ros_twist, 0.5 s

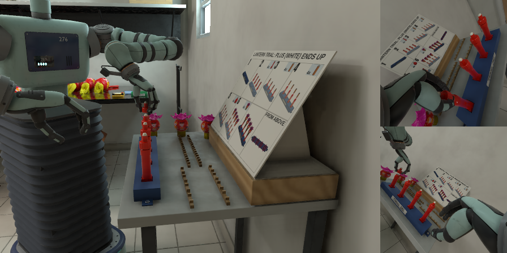R 622 -248 957, -2 45 -89, 47 79 39, 30, tips 13 18 105, 18 60 105, 4 61 105. L 457 99 921, 0 2 -100, -94 -33 -1, 18, tips 13 -24 104, 18 -53 105, 3 -55 105. Base. Camera 1096 -493 1107, -58 76 -28, 79 61 0

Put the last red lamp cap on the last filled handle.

right_twist: {linear: {x: 0.000, y: 0.001, z: 0.000}, angular: {x: 0.00, y: 0.00, z: 0.00}}
right_gripper: {position: 0.030}
right_thumb: {thumb_x: 0.000, thumb_y: 0.000, thumb_z: 0.000}
right_index: {index_x: 0.000, index_y: 0.000, index_z: 0.000}
right_middle: {middle_x: 0.000, middle_y: 0.000, middle_z: 0.000}
left_twist: {linear: {x: 0.001, y: -0.001, z: -0.010}, angular: {x: -0.01, y: -0.01, z: 0.00}}
left_gripper: {position: 0.003}
left_thumb: {thumb_x: 0.000, thumb_y: 0.000, thumb_z: 0.000}
left_index: {index_x: 0.000, index_y: 0.000, index_z: 0.000}
left_middle: {middle_x: 0.000, middle_y: 0.000, middle_z: 0.000}
cmd_vel: {linear: {x: 0.000, y: 0.000}, angular: {z: 0.000}}
